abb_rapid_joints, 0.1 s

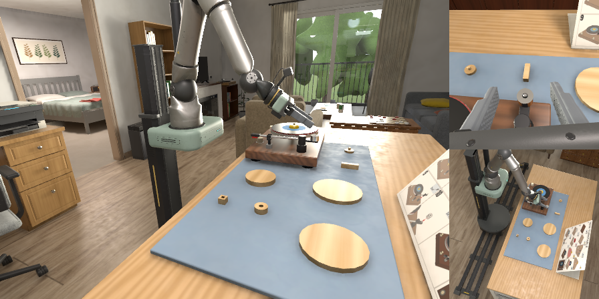R joints 29 22 10 130 132 31 22, 576 -102 161, 81 14 -57, 17 -98 0, 63. Torso joints 527. Base. Camera 668 -894 343, -42 84 -33, 90 43 -4
MoveAbsJ [29.4,21.9,10.0,130.0,132.3,30.6,21.9], vmax, fine, tool0;
g_MoveTo 62.9;
Set_torso [526.8];
Set_base [0.0,0.0,0.0];

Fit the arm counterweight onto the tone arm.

MoveAbsJ [33.0,15.0,12.3,131.4,122.8,27.9,32.2], vmax, fine, tool0;
g_MoveTo 78.1;
